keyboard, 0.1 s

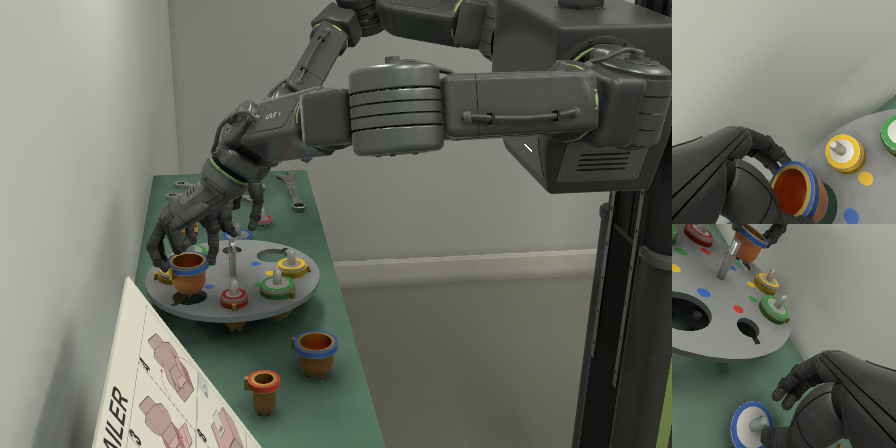R -152 583 1350, 0 100 0, -84 0 -54, 24, tips 13 21 105, 20 57 105, 6 57 106, -9 34 55, -18 33 50. L -199 523 1097, 0 100 0, 98 0 21, 49, tips 14 -8 105, 21 -69 105, 5 -70 105, -9 -36 47, -19 -36 42. Base. Camera 1419, 0 39 92, 100 -1 0

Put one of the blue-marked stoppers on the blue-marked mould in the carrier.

R> d1 f7 x1 thumb 0 1 0 index 0 -1 0 middle 0 -1 0 L> f2 x15 thumb 1 1 0 ring 0 -1 -1
